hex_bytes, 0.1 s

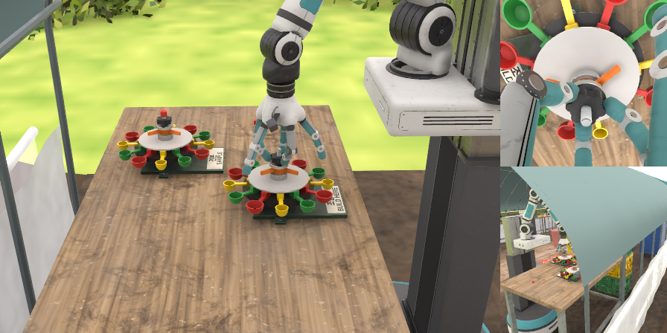R 64 601 1218, 1 100 0, -40 0 92, 29, tips 0 -20 144, 94 -31 143, 22 15 145, -13 17 144, -89 -29 145. Base. Camera 722, 0 46 89, 100 1 0

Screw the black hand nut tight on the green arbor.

7D77F68127FD7EB55BE8A80D7FB7FB8008008007D47F57E880D81B807800800800800800800
